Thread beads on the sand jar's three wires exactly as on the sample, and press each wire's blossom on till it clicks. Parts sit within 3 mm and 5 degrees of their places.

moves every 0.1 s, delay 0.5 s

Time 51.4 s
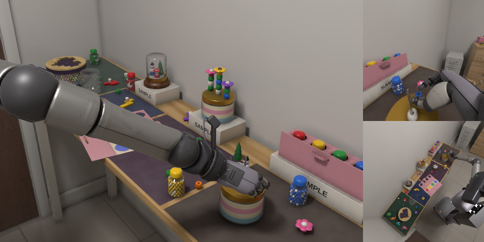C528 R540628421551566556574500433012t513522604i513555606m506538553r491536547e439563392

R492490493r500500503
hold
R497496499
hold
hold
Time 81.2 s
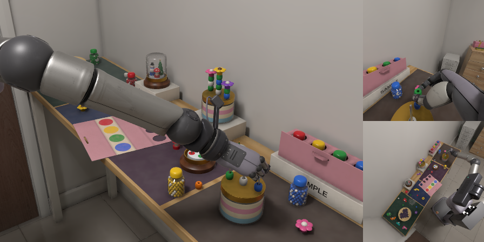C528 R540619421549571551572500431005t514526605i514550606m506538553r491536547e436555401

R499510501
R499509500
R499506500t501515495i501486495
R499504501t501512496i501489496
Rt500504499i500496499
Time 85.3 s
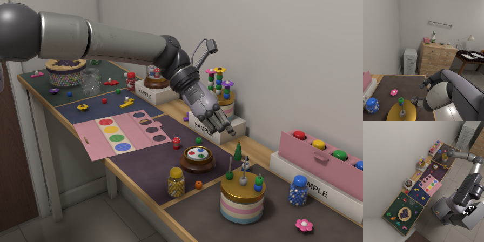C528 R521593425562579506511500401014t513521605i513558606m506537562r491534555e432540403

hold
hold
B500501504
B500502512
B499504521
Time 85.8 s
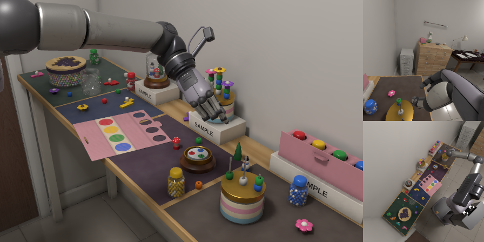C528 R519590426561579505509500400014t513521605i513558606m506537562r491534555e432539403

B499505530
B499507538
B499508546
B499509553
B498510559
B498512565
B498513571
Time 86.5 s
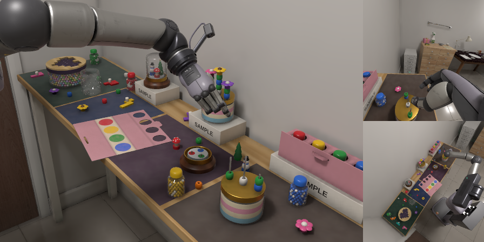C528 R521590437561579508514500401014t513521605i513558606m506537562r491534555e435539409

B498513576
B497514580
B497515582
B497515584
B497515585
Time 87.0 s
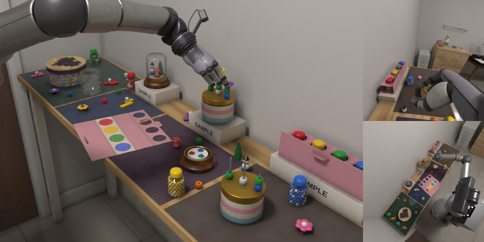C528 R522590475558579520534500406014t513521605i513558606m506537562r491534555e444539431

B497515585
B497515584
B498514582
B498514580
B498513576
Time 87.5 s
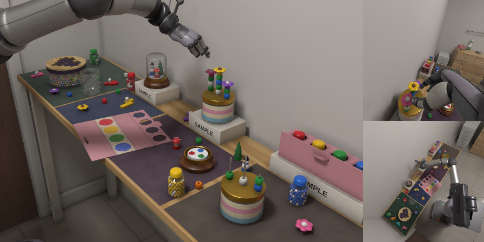C528 R508590537548579538562499422014t513521605i513558606m506537562r491534555e448539474

B497513571
B498512566
B498511560
B498509554
B498508546
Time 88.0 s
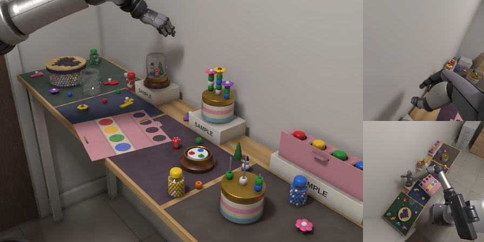C528 R478590588535579550583499444014t513521605i513558606m506537562r491534555e439539509

B499506538
B500505530
B500504522
B500503513
hold
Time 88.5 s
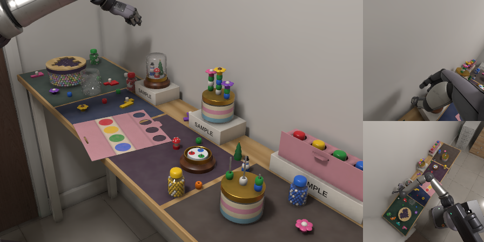C528 R446590618523579557593499464014t513521605i513558606m506537562r491534555e427539531

hold
hold
hold
hold
R499505500
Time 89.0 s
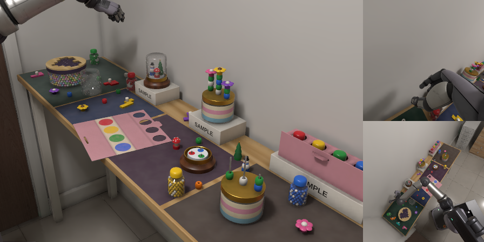C528 R433590627518579559596499472014t513521605i513558606m506537562r491534555e422539538

R500513501
R500524502
R501534503
R501546504
R501556505
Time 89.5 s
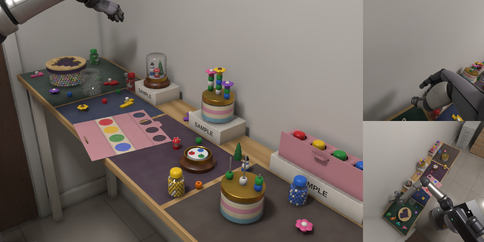C528 R433590627518579559596500472014t513521605i513558606m506537562r491534555e422539538

R501564505
R502567506
R502567506
R502564505
R501557503
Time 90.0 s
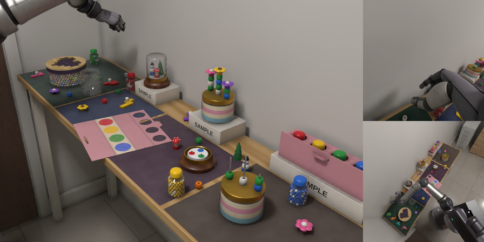C528 R433601628518579559596499472014t513521605i513558606m506537562r491534555e422542541

R500549502
R499539500
R499530499
R499521499
R499514499
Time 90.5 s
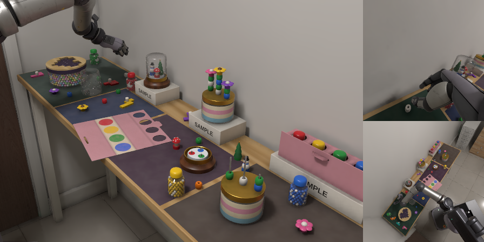C528 R434627631518579559596499472014t513521605i513558606m506537562r491534555e418550551

hold
R499503499
hold
hold
hold
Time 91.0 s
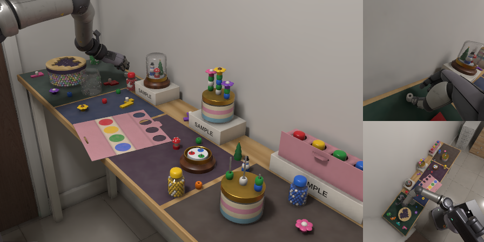C528 R434641631518579559596500472014t513521605i513558606m506537562r491534555e414558557

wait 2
R501503503
R502508507
R503513511
R503516512
R503514511
R502511508
R501506505
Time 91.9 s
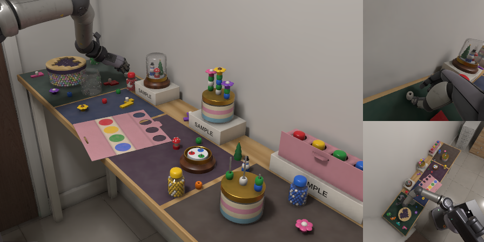C528 R435643631518579559596500472014t513521605i513558606m506537562r491534555e413559558

R500503502t500505500i500494500
R500501501t500506500
R499502500t499506500i500493500
Rt499506500i500493500
Rt500503499i501495499
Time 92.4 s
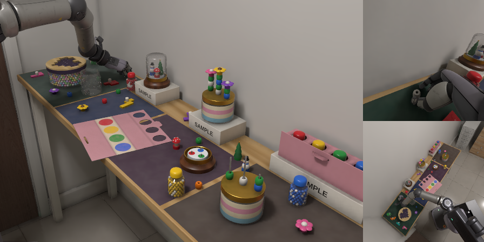C528 R436648636518579559596500472014t513521605i513558606m506537562r491534555e409565562

Rt501508497i502491496m500500499r500500499
Rt501514495i502486494m500500497r500500497
Rt501516494i502486494
Rt501515495m500500497
Rm500500497r500500498
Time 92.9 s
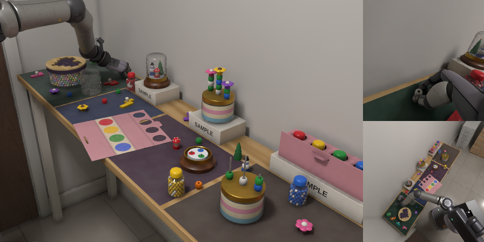C528 R436649637518579559596500472006t513526605i513552607m506537562r491534555e408566562

Rr500500498
R499498499
R499493498m500500497r500500498
R498485496
R496474492
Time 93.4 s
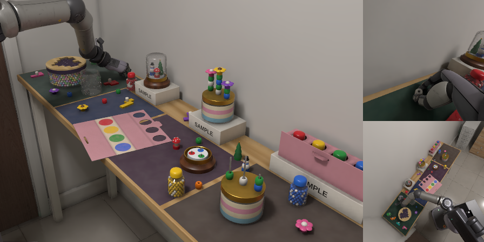C528 R436650637518579559596500472004t513527604i513551605m506537559r492534553e408566562

R494463488m500500498r500501498
R491452483e522470476
R488444480e524466469
R486438477
R484434475m500501499r500501499
R484433474
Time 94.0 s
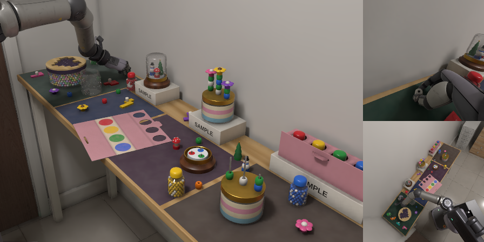C528 R436645635518579559596500472004t513527604i513551605m506537554r492534549e411561560

R484434474
R485440476
R487447479
R489458483
R492468488
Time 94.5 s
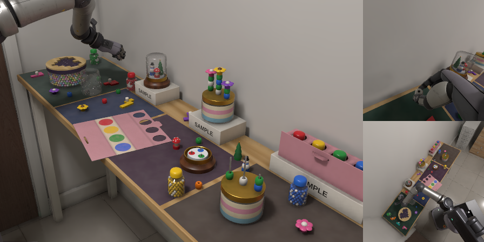C528 R431623627518579559596500472005t513527604i513551605m506538553r491536547e420548547

R494480492
R497489496
hold
hold
hold
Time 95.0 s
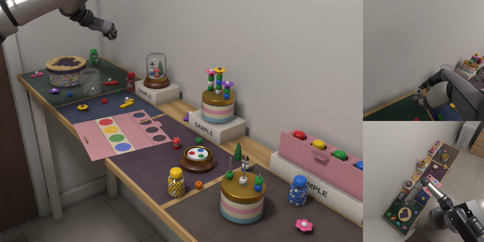C528 R427603619518579559596500472005t513527604i513551605m506538552r491536547e424543537

hold
B500500496
B500499488
B501498479
B501497471
B502496463
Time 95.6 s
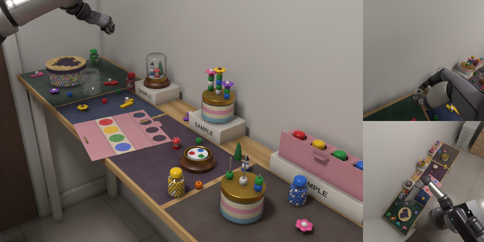C528 R426598617518579559596500472005t513527604i513551605m506538552r491536547e425542534

B502495455
B502494448
B502494441
B502493435
B502493429
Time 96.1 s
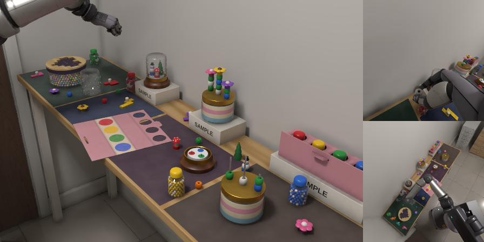C528 R438598609523579557593500464005t513527604i513551605m506538552r491536547e430542526

B503492425
B503492421
B503491419
B503491417
B503491415
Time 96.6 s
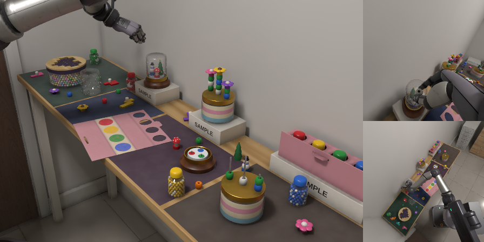C528 R462598586533579552584500446005t513527604i513551605m506538552r491536547e437542509

B502491415
B502491416
B503492417
B503492419
B503492423
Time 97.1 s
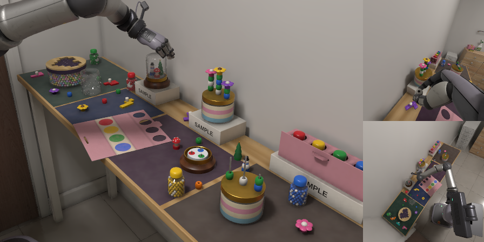C528 R489599543547579540565500424005t513527604i513551605m506538552r491536547e443542477

B503492428
B502493433
B502494438
B502494444
B502495451
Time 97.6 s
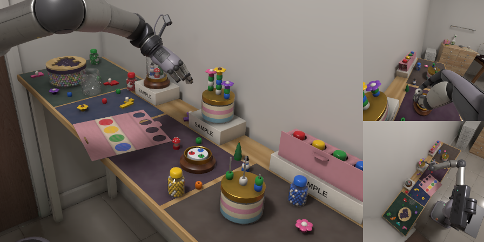C528 R503598488557579522537500407005t513527604i513551605m506538552r491536547e436542437

B501496459
B501497467
B501497476
B501498484
B500499492
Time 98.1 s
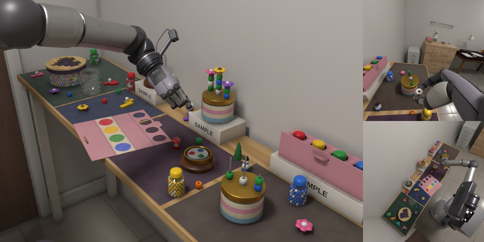C528 R501598450561579509515500401005t513527604i513551605m506538552r491536547e425542415

hold
hold
hold
hold
R504502498500498500500
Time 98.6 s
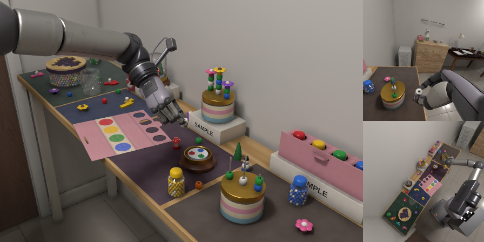C528 R499599436561579504507500400005t513527604i513551605m506538552r491536547e420542407

R509506496500496500500
R516511492500492500500
R523516488500488500500
R530520485500484500500
R534522483500481500500
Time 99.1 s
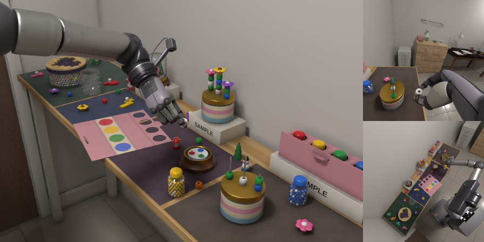C528 R499598436561579504507500400005t513527604i513551605m506538552r491536547e420542407

R534522485500482500500
R531520488500485499500
R526517494500490499500
R521513500
R515509503
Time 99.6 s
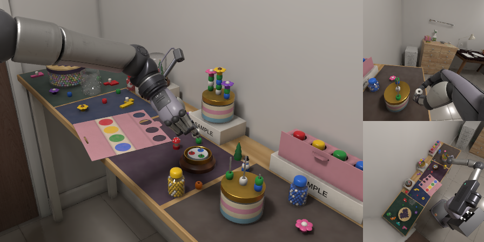C528 R508605432559579514523500403005t513527604i513551605m506538552r491536547e420545406

R511506504
R506503503
hold
hold
hold
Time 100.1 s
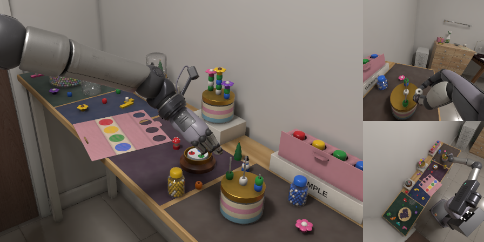C528 R518612430557579522536500407005t513527604i513551605m506538552r491536547e424547409

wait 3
R505501503
R510502505
R514503507
R513503507
R509503505
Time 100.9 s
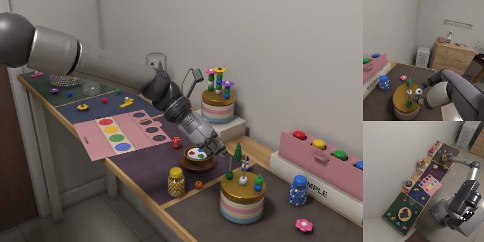C528 R520613430557579522536500407005t513527604i513551605m506538552r491536547e426547411

R504504503
R502504501
R500507501
R499510501
R499513501
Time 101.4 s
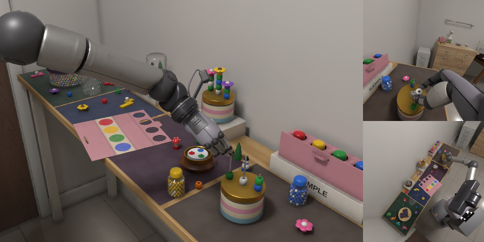C528 R524614432557579522536500407005t513527604i513551605m506538552r491536547e429548415

R499516500
R499518500
R499518501
R499517501
R499512501
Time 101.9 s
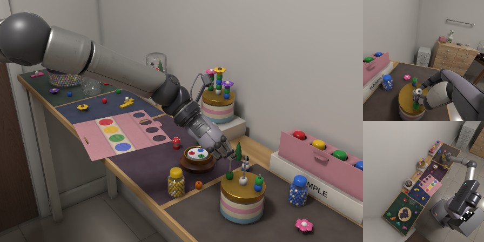C528 R525617432557579522536500407005t513527604i513551605m506538552r491536547e430549417

R499507501t501511497i501490497
R499503500t500504499i500496499
R499502500t500499500i500501500
Rt500498500i500502500
Rt500497500i500503500
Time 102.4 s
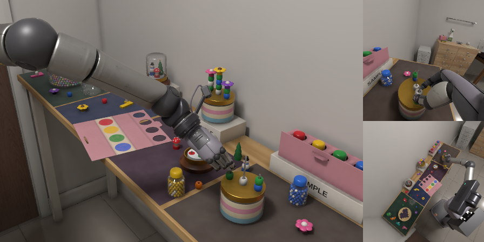C528 R525624432557579522536500407005t513527604i513551605m506538552r491536547e432552419

R498498501t500496500i500504500
R496496500
R493492499t500498500m500499504r500499503
R491487497i500502500m500498506r500499504
R488484497i500501500m500499507r500500505
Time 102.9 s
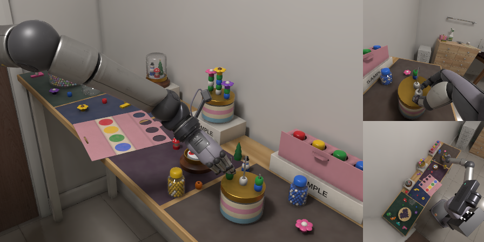C528 R525626432557579522536500407008t513524605i513553606m506538552r491536547e433552419

R487482497m499500506r500499505
R488485497m499500502r500499504
R491488498m500500502r500499503
Rm500500502
R497496500
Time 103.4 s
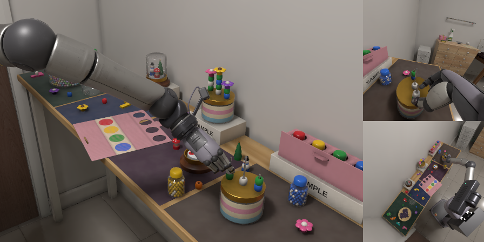C528 R523623432557579522536500407013t513521605i513557606m506537557r492535550e431551417

hold
hold
hold
R496499507500499500500
R492500515500497500500
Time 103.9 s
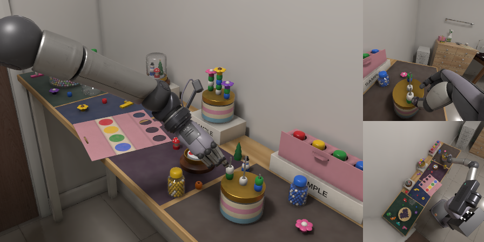C528 R520619430557579522536500407013t513521605i513557606m505536562r492534555e427549413

R486502526500494499500
R481503536500491499500e498501497
R476505548500488499500e499502498
R472506557501485499500e501501501
R468507564501482498500
R466508567501480498500
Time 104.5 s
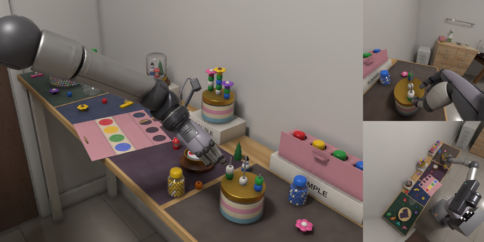C528 R519619433557579523538500407013t513521605i513557606m505537562r492534555e427549412

R466507568501479498500
R466508568502478498500
R466507568502477498500
R466508568502476499500
R466508569502475499500e512504516
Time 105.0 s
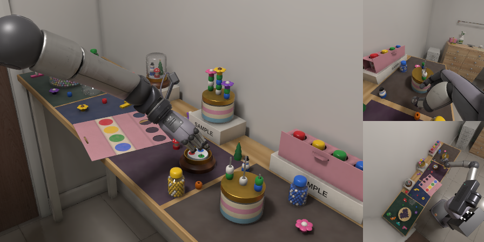C528 R509621452553578533554500416013t513521605i513557606m505537562r492534555e427549412

R466508569503475499500e514506521
R466508568503474499500e514507522
R466508568503474499500
R466508568503474499500
R467508568503474499500
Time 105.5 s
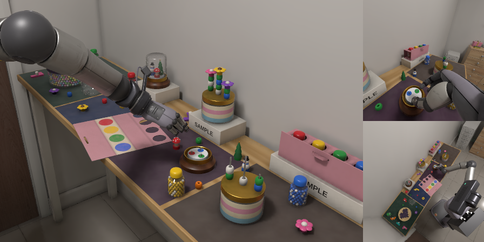C528 R495624478543576549576499435013t513521605i513557606m505537562r492534555e431548418

R467508568503474499500
R467507569503474499500
R467508569503474500500
R467508569503474500500
R467508569503475500500e509515539
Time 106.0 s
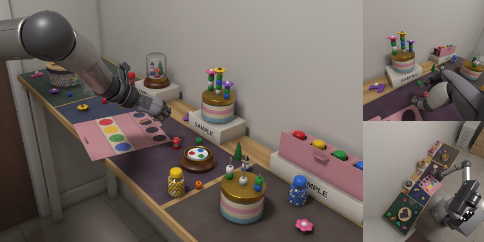C528 R480628507522573565595500467013t513521605i513557606m505537562r492534555e438551430

R467508569503476500500e507516541
R467507570503476500500e505517544
R466507570503477501500e503517547
R466508570503478501500e500518549
R466508570503479501500e497519551
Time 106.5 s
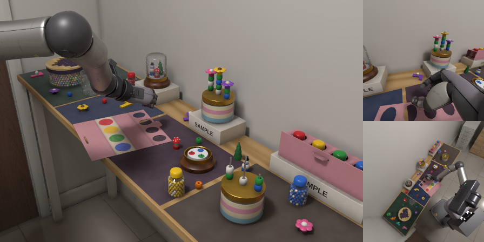C528 R467631534499570571600500502013t513521605i513557606m505537562r492534555e442554445

R467510568502480501500e494521551
R468510566502482500500
R471513558502485500500
R474514550502488500500
R480516538501492500500
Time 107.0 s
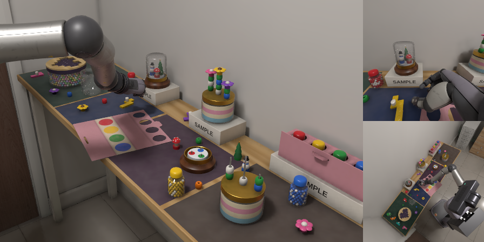C528 R454634558478568570596500529013t513521605i513557606m505537562r492534555e443560459

R485516528
R490514518500498500500
R493511511
hold
R497503502
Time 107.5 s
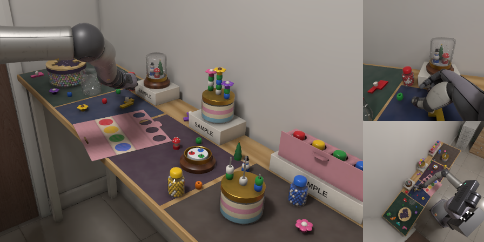C528 R442639581463566565587500549013t513521605i513557606m505537562r492534555e439568478

hold
R499500500
hold
hold
hold
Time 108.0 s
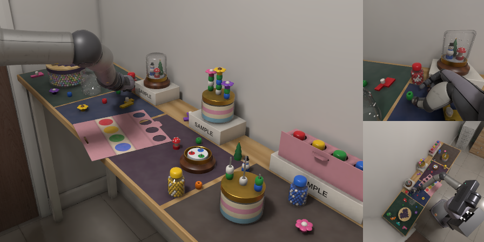C528 R439644587461566564586500552013t513521605i513557606m505537562r492534555e436574485

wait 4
R497502503
R495506507
R492510512
R491513514
R491512513
R494509509
R496506506
R498503503t500505500i500495500
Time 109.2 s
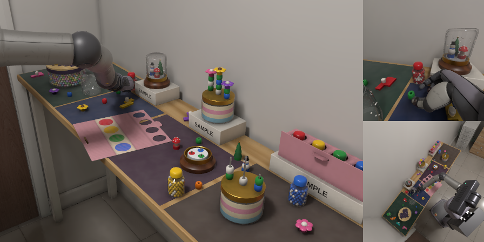C528 R438645588461566564586500552013t513521605i513557606m505537562r492534555e435575486

R498502502i500494500
R498502501t500505500i500494500
Rt500505500i501494500
R499501500t500503499i501496499
Rt500508498i501491497m500500498r500500499
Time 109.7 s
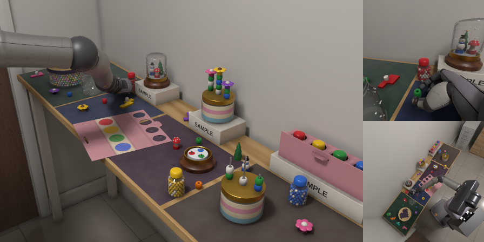C528 R436649592461566564586500552013t513521605i513557606m505537562r492534555e432579490

Rt501513495i502486494m500500497r500500497
Rt501514495
Rt501515495i502486495m500500497
Rr500500498
Rt500510497i501491497m500500497r500500498
